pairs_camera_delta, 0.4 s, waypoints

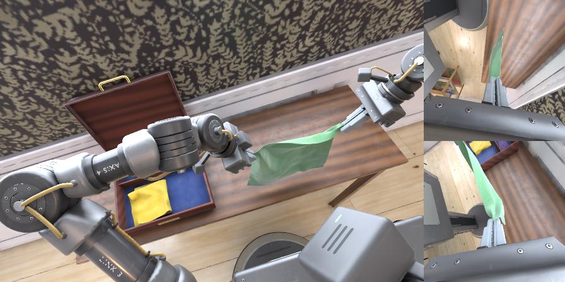R 360 -38 617, -38 57 73, -2 -79 61, 2. L 104 41 616, 60 27 75, -26 -83 50, 2. Base. Camera 883, -15 -49 -86

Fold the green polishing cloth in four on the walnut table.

R: position x=+8 y=+22 z=+18 rotation rx=+1.5 ry=-2.2 rz=-3.0 grip=+1 | L: position x=+5 y=+19 z=+13 grip=+1
